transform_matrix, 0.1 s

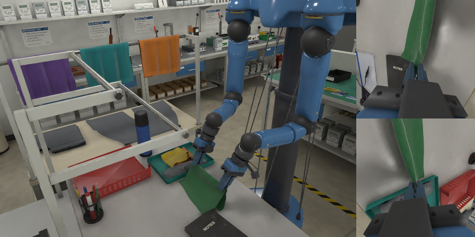R 486 -17 94, 46 0 -89, 89 1 46, 9. L 485 179 94, 47 -14 -87, -88 -1 -47, 11. Base. Camera 1033 823 834, -43 -78 -45, -86 50 -5
right matrix: -0.012 0.887 0.462 0.486 1.000 0.013 0.001 -0.017 -0.005 0.462 -0.887 0.094; gripper: 0.009
left matrix: -0.060 -0.883 0.466 0.485 -0.990 -0.005 -0.138 0.179 0.124 -0.470 -0.874 0.094; gripper: 0.011
base: 0.000 0.000 0.000

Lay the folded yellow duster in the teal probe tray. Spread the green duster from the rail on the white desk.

right matrix: -0.012 0.894 0.449 0.478 1.000 0.013 0.002 -0.016 -0.004 0.449 -0.894 0.088; gripper: 0.005
left matrix: -0.057 -0.895 0.443 0.477 -0.991 -0.004 -0.136 0.178 0.124 -0.446 -0.886 0.088; gripper: 0.006
